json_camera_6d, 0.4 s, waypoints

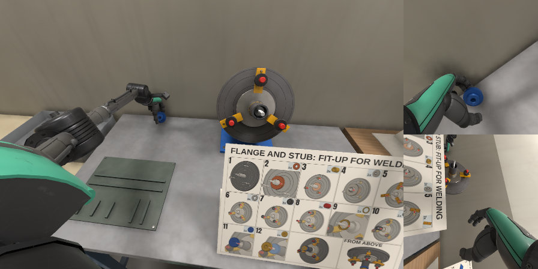R 493 1 327, 41 6 91, -62 -71 32, 62, tips 15 8 124, 24 85 126, 6 86 125, -10 40 65, -22 39 59. L -211 -88 863, 2 75 66, -13 65 -75, 54, tips 15 -9 124, 23 -82 126, 6 -73 125, -10 -41 62, -21 -39 57. Base. Head 28 40. Camera 539, -2 -74 -67
{"right": {"position": [0.493, 0.001, 0.327], "rotation": [-0.665, 0.701, 0.256, -0.624, -0.711, 0.324], "gripper": 0.062, "thumb": [0.015, 0.008, 0.124], "index": [0.024, 0.085, 0.126], "middle": [0.006, 0.086, 0.125], "ring": [-0.010, 0.040, 0.065], "little": [-0.022, 0.039, 0.059]}, "left": {"position": [-0.211, -0.088, 0.863], "rotation": [0.991, 0.073, -0.110, -0.131, 0.654, -0.745], "gripper": 0.054, "thumb": [0.015, -0.009, 0.124], "index": [0.023, -0.082, 0.126], "middle": [0.006, -0.073, 0.125], "ring": [-0.010, -0.041, 0.062], "little": [-0.021, -0.039, 0.057]}, "base": [0.000, 0.000, 0.000], "head": [0.490, 0.700]}

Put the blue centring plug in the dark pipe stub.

{"right": {"position": [0.493, 0.000, 0.330], "rotation": [-0.662, 0.704, 0.255, -0.625, -0.708, 0.329], "gripper": 0.063, "thumb": [0.015, 0.007, 0.124], "index": [0.024, 0.085, 0.125], "middle": [0.006, 0.086, 0.126], "ring": [-0.010, 0.040, 0.065], "little": [-0.021, 0.039, 0.058]}, "left": {"position": [-0.210, -0.092, 0.865], "rotation": [0.991, 0.071, -0.112, -0.130, 0.656, -0.744], "gripper": 0.083, "thumb": [0.016, -0.003, 0.125], "index": [0.024, -0.092, 0.126], "middle": [0.007, -0.108, 0.121], "ring": [-0.010, -0.041, 0.065], "little": [-0.021, -0.039, 0.059]}, "base": [0.000, 0.000, 0.000], "head": [0.490, 0.700]}
